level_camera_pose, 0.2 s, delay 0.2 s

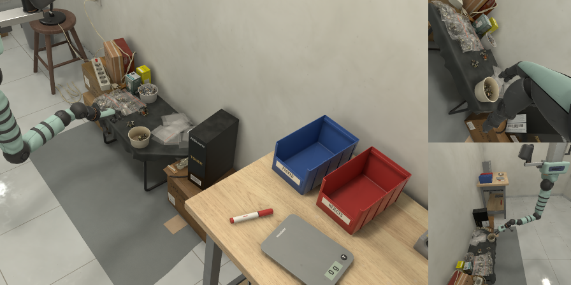R -399 1486 1588, 40 92 -5, 44 -15 89, 96, tips 15 -12 123, 26 105 124, 5 106 125, -11 40 66, -27 38 59. Base. Camera 1649, 4 70 71, 100 -6 0
R400871647540592495544485589096t500500500i500500500m500500500r500500500l500500500 B500500500

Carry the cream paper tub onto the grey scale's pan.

R402877650556583500522485597096
